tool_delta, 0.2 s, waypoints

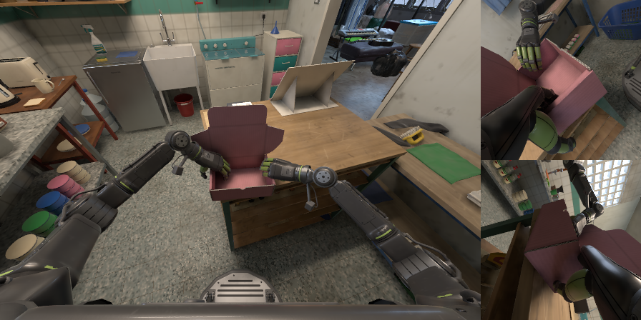R 113 534 408, -30 73 62, -94 -35 -4, 6, tips 15 38 123, 21 57 124, 4 62 125, -12 66 122, -26 74 109. L -106 545 395, -2 100 7, -100 -2 2, 67, tips 15 -6 124, 21 -87 126, 4 -88 125, -13 -89 121, -27 -91 109. Base. Head 0 48. Camera 563, 0 74 67, 100 0 0

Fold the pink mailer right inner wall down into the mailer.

R504500503500498500494t502517493i499493497m500497499r499495498l499497500 L500502506498500500499t500500500i499500500m500500500r500500500l500500500 B508549446
